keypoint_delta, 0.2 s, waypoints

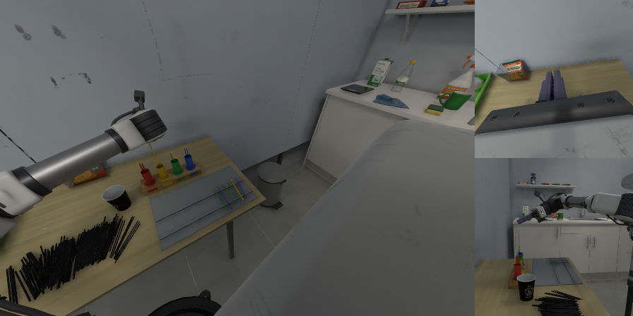R -334 278 495, -55 43 71, 79 0 61, 3. Base. Camera 570, 0 64 77, 100 0 0

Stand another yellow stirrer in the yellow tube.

R500527500503501503496501497 B500500500
